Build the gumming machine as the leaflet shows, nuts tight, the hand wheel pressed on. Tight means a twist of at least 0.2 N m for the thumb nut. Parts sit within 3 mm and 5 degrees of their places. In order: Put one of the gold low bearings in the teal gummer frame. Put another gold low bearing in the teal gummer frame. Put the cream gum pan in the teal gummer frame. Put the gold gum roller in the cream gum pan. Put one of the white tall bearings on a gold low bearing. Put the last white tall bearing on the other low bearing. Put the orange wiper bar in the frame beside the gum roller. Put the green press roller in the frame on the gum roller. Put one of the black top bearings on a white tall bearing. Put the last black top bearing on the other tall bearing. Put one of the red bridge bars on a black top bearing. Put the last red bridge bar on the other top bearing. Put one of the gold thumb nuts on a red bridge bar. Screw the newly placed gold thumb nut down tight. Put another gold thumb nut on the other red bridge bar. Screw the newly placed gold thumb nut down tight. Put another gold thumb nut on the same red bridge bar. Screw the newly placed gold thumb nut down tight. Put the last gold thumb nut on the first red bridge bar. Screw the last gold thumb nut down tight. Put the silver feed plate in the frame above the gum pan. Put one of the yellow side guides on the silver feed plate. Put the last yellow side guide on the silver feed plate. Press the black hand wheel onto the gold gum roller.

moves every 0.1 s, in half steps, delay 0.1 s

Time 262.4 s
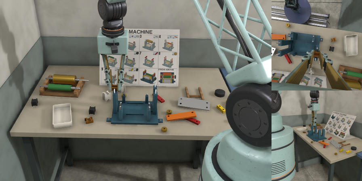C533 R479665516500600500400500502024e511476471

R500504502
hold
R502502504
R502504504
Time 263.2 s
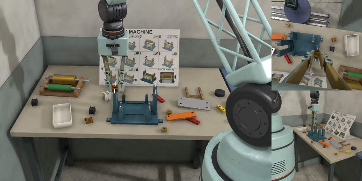C533 R479666516500600499400500502024e511477472

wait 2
R500502500
R500506500
R500516500
R500526500
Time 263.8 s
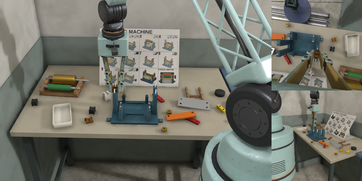C533 R479668516500600499400500502024e510478472

R500538500
R500546500
R500550500
R500548500
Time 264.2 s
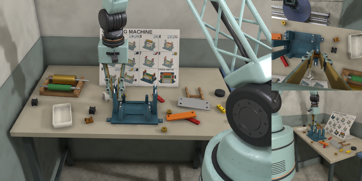C533 R479677516500600499400500502024e507483477

R500540500
R500530500
R500516500
R500508500500500500510
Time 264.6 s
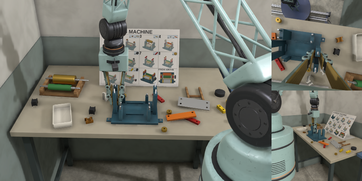C533 R479685516500600499400500502024e504490481

R500502500500500500508
hold
hold
hold
R500496500
